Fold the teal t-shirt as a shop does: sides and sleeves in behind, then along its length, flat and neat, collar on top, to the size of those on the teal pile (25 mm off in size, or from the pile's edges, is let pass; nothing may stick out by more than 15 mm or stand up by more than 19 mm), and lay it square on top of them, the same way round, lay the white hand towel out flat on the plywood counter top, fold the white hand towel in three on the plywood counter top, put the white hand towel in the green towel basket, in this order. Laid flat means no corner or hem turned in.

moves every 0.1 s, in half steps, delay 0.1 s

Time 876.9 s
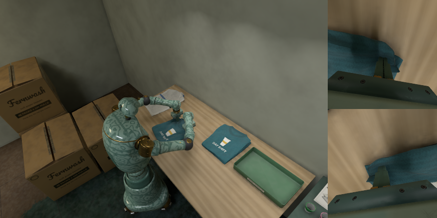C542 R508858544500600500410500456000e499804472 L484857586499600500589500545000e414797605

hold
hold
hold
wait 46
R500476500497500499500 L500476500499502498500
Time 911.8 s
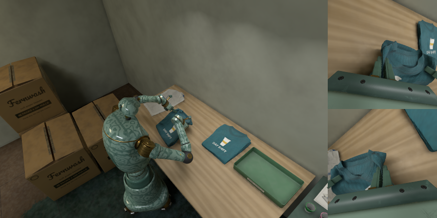C542 R504824541536580548546529416005e497815453 L482823586560580500539471413007e388802619

R485448492504498492500 L483448493504496492500
R484446490504496492500e513476507 L482446489504496492500
R483446493504496492500e511476507 L480446489506498492500
R481446493506496492500 L478446490506498492500
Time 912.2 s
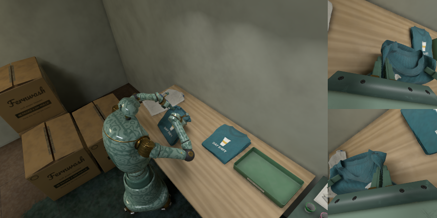C542 R501812539540576551550529418005e500810454 L478812584565576504539472412007e388796622

R483444493505496490500 L477446488504496492500
R487444491503496491500 L480446489504496492500
R489446493504498492500 L482444491504498492500e504476505
R491446497504496492500 L485446492504496492500
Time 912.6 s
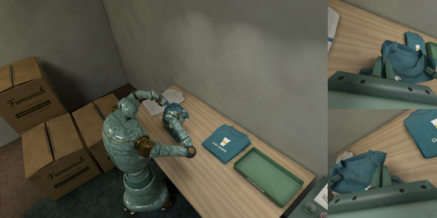C542 R498800538544571555554528421005e503801455 L473800582569572508539472412007e388790623

R493446498504494492500 L487446491504494492500
R495446497505494494500e509470508 L487446493504494492500
R496448499505496494500 L487448493505496494500
R496450499504496492500 L490450495505496494500
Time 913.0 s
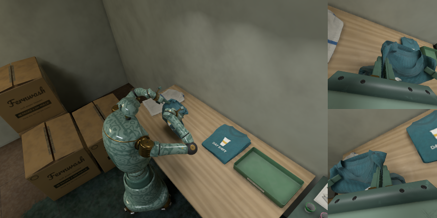C542 R496789538545567559558528424005e505793457 L470788580573567513541472413007e389782624

R497452499504494492500 L490452495505496494500
R497456499505494494500 L490456495505496494500
R497456499505496494500 L492456494503496495500
R497460499503496495500 L494460495503496495500
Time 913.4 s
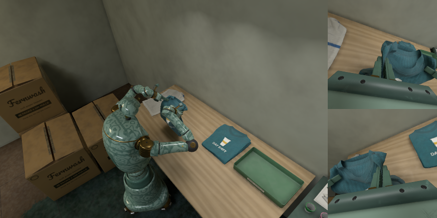C542 R496779538546563563562527427005e507787457 L468778579575564518543473414007e391774624

R500464500503496497500 L495464497503496495500
R500468500503498497500e500486508 L495466497
R497472499503498497500 L495472497501498497500
R497482499501498497500 L497484499
